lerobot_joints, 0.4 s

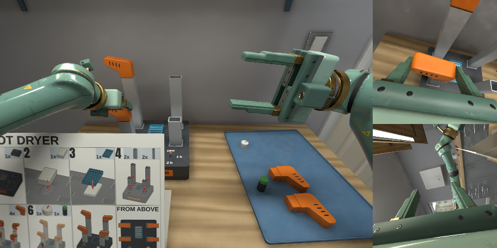R joints 46 46 -4 123 143 -64 -102, 433 -155 391, 15 98 11, -3 11 -99, 68. L joints 100 31 -81 88 72 -77 -105, 708 126 225, 76 -13 -64, -17 -99 0, 87. Torso joints 260. Base. Head -10 34. Camera 186 -16 493, 81 -15 -56, -18 -98 0
{"right_j1.pos": 46.0, "right_j2.pos": 46.3, "right_j3.pos": -3.8, "right_j4.pos": 122.9, "right_j5.pos": 142.9, "right_j6.pos": -64.0, "right_j7.pos": -101.5, "right_grip.pos": 62, "left_j1.pos": 99.6, "left_j2.pos": 30.8, "left_j3.pos": -80.6, "left_j4.pos": 87.9, "left_j5.pos": 71.8, "left_j6.pos": -76.7, "left_j7.pos": -105.4, "left_grip.pos": 79, "t1.pos": 259.9, "forward.pos": 0.0, "left.pos": 0.0, "turn_left.pos": 0.0, "pan.pos": -10.2, "tilt.pos": 34.4}

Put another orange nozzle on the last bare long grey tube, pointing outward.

{"right_j1.pos": 37.2, "right_j2.pos": 55.7, "right_j3.pos": -0.4, "right_j4.pos": 122.5, "right_j5.pos": 144.9, "right_j6.pos": -65.3, "right_j7.pos": -94.8, "right_grip.pos": 87, "left_j1.pos": 101.5, "left_j2.pos": 31.9, "left_j3.pos": -80.0, "left_j4.pos": 90.3, "left_j5.pos": 74.5, "left_j6.pos": -79.5, "left_j7.pos": -104.4, "left_grip.pos": 96, "t1.pos": 260.0, "forward.pos": 0.0, "left.pos": -0.1, "turn_left.pos": 0.0, "pan.pos": -10.2, "tilt.pos": 34.4}
